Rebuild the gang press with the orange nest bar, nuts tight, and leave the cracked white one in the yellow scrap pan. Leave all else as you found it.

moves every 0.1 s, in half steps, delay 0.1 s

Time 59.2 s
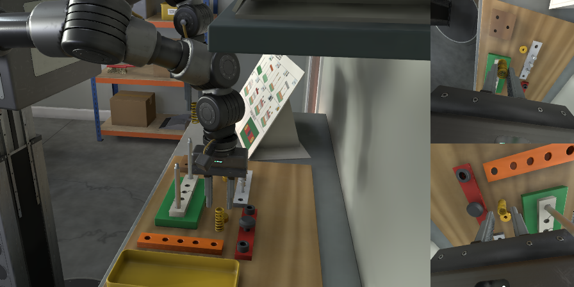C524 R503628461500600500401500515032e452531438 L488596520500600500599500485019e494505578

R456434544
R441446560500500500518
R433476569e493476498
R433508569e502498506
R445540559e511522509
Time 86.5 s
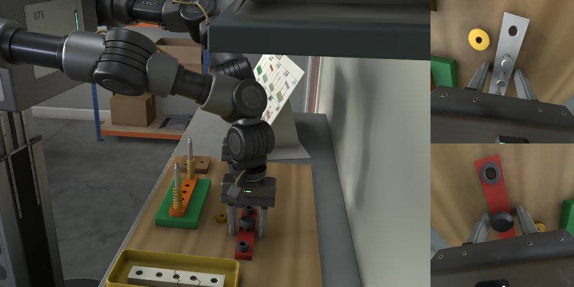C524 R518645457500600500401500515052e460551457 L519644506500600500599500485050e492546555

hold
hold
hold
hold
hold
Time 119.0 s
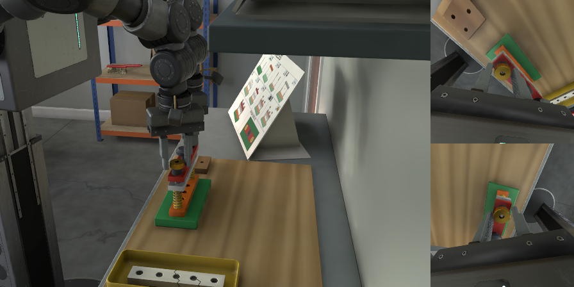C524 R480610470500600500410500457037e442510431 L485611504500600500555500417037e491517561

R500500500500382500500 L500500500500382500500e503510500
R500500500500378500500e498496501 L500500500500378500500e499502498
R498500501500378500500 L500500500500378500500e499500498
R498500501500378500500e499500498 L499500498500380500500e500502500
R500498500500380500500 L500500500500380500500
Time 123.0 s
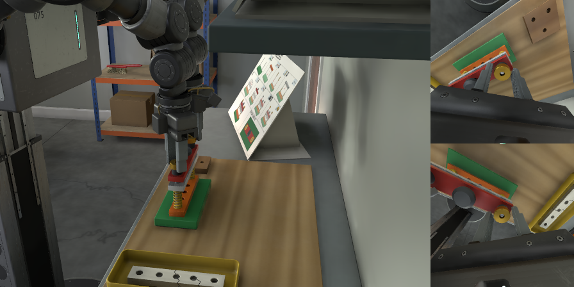C524 R480611470500600500565500424037e442507433 L485611504500600500566500575037e493521561

hold
R497500500500500500500
R497500500500508500488 L498498501500508500487
R500500500500550500500 L500500500500550500500
R500500500500596500500 L500500500500596500500
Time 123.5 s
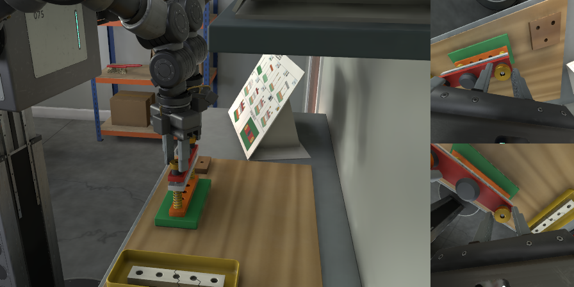C524 R480611470500600500564500423037e442508433 L485611504500600500567500574037e493521561

R500500500500616500500 L500500500500616500500e489470496
R498500501500620500500 L500498500500620500500
R500500500500620500500 L500498500500620500500
R500500500500620500495e502518490 L500498500500620500500
R500500500500620500500 L500498500500620500500
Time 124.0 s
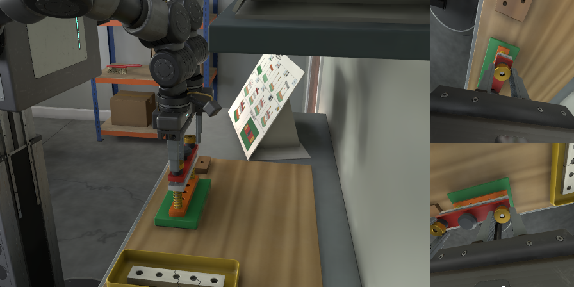C524 R480611470500600500473500404029e443513430 L485611504500600500599500486029e490515561

R500500500500622500500 L499498498500620500500e482468492
R500500500500622500500 L497498500500622500500
R500500500500618500500e502514496 L497498500500620500500
R500500500500620500500 L497498500500620500500
R500500500500620500500e500510494 L497498500499620498500
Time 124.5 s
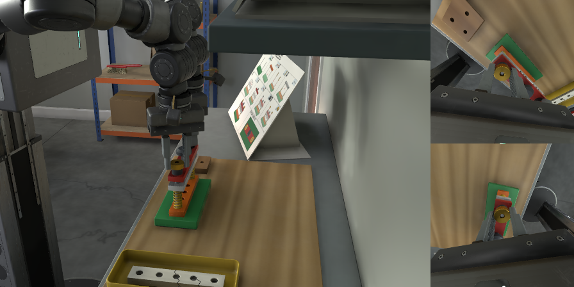C524 R480611470500600500400500493029e443519427 L486611504500600500520500402029e485507557

R499500498500620500500e500498500 L498498501499620498500e490486495
R497502500500622500500 L498498501500622500500e498496501
R497502500500620500500e500500500 L498498501500620500500e500500500
R497500500500604500510e498490504 L498498501500604500510e505506503
R497500500500522500508 L498498501500522500508
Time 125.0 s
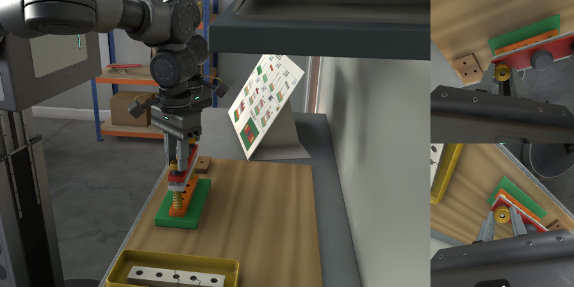C524 R480611470500600500441500581029e443519427 L485611504500600500428500431029e484505557

R497500500500432500500 L498498501500432500500
R500500500500386500500e499478511 L500500500500386500500
R501500502500378500500 L500502500500378500500
R500500500500378500500 L500500500500378500500
R498500501500380500500e499480511 L500500500500380500500
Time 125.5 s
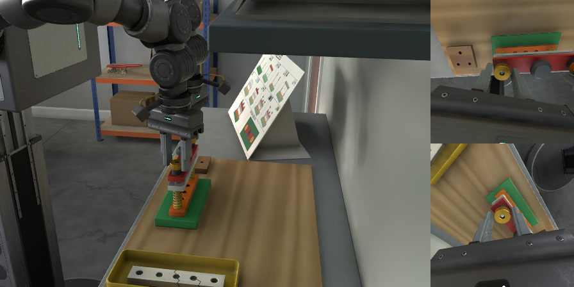C524 R480611470500600500406500534037e443514429 L485611504500600500479500402037e489513560

R500500500500378500500 L500500500500378500500
R500500500500380500500 L498500501500380500500e510520505
R500498500500382500500 L498500501500382500500
R500498500500378500500e499478514 L500500500501380502500
R500500500500380500500 L500500500501380502500e503510500
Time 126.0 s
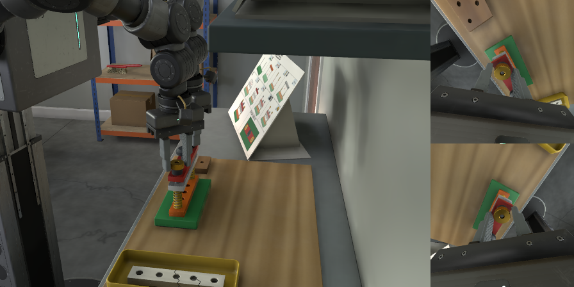C524 R480611470500600500429500430037e442508433 L485611504500600500579500439037e492520561

R500500500500380500500e500498500 L500500500500380500500
R498500501500378500500 L500500500500378500500e500498500
R500500500502380499500e499504496 L500500500500380500500e500500500
R500500500500380500500 L500500500500380500500
R499500498500398500488 L498500501500396500487
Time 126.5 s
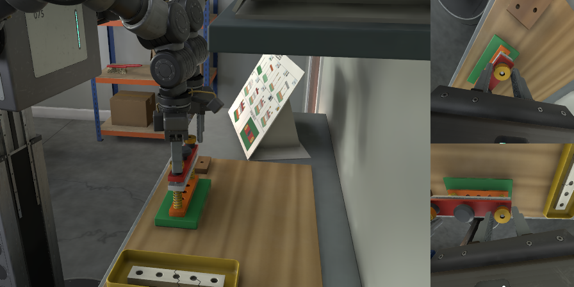C524 R480611470500600500522500402037e442508433 L485611504500600500594500535037e492520561

R500500500500478500500 L501500502500478500500e500500500
R500498503500568500500 L500500500500570500500
R500498500500612500500 L499498498500612500500
R500498500500624500500 L498498501500622500500
R500498500500624500495 L498498501500622500500e486468493
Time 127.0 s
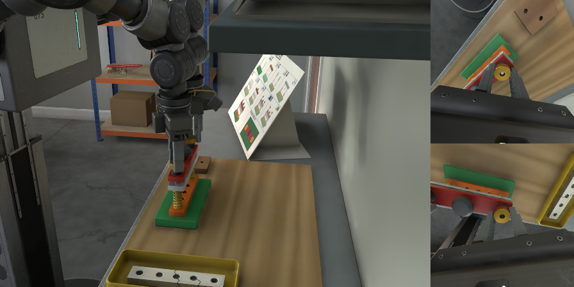C524 R480611470500600500519500402029e442509432 L485611504500600500595500531029e492520561

R500498500500620500500 L498498501500620500500
R500498500500620500500e501516492 L498498501500620500500
R500500500500620500500 L498498501500620500500
R500500500499622498500 L498498501500622500500e482470489
R499500498499622498500 L498498501499622498500
